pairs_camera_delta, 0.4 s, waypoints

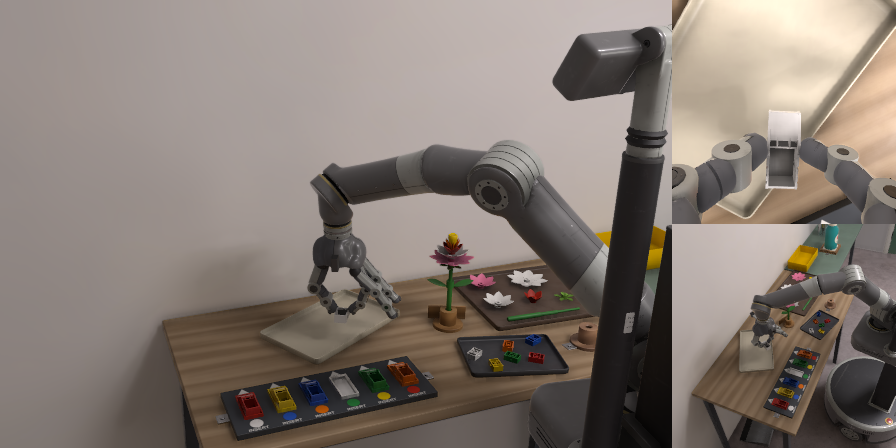R 15 176 1649, 6 89 45, 99 2 -17, 23, tips 0 -24 176, 30 112 167, 0 22 178, -30 111 167. Camera 845, 0 -93 -36

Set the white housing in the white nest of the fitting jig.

position x=-1 y=+64 z=-150 rotation rx=-2.9 ry=-21.0 rz=-8.8 grip=-14 thumb thumb_x=+0 thumb_y=+3 thumb_z=-1 index index_x=+0 index_y=+5 index_z=-4 middle middle_x=+0 middle_y=-5 middle_z=-2 ring ring_x=+0 ring_y=+0 ring_z=+0
